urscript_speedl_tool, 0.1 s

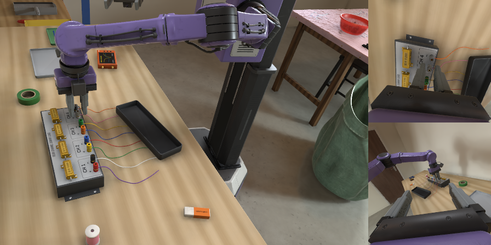R -152 405 1088, -4 7 -100, -99 15 5, 94. L -204 563 681, 0 100 0, 90 0 44, 24. Camera 630, 10 63 77, 99 -16 0

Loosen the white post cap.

speedl(in_tool([0.000, 0.000, 0.000, 0.00, 0.00, 0.00]), a=5) # right
rq_move(0) # right
speedl(in_tool([0.000, 0.000, 0.000, 0.00, 0.00, 0.00]), a=5) # left
rq_move(190) # left
